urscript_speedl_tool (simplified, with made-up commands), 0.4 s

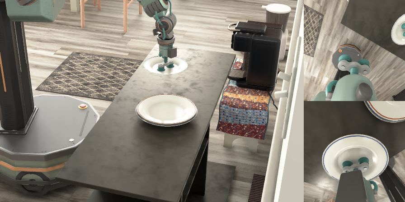R 60 883 1791, 1 100 0, -76 1 -65, 0. L -77 675 2065, 0 100 0, -5 0 -100, 40. Camera 1586, 0 50 87, 100 -1 0

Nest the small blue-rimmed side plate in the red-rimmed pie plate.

right: speedl(in_tool([0.181, 0.155, -0.026, 0.00, 0.00, 0.00]), a=5)
right: rq_move(255)
left: speedl(in_tool([0.000, 0.000, 0.000, 0.00, 0.00, 0.00]), a=5)
left: rq_move(0)
